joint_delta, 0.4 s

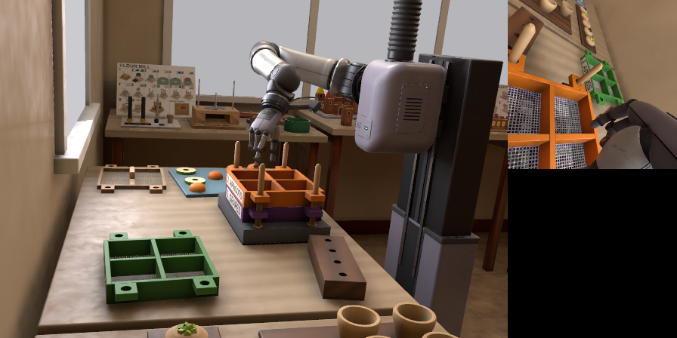R joints 103 37 81 130 -113 -57 54, 384 66 143, 0 1 -100, 67 74 1, 45, tips 13 0 105, 13 78 106, 5 37 62, -8 34 55. Torso joints 793. Base. Camera 686 1181 420, -23 -94 -25, -97 22 7

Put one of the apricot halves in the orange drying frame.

R507657501446637545242496t500502499i500495500m500499500r500500499 B500500500
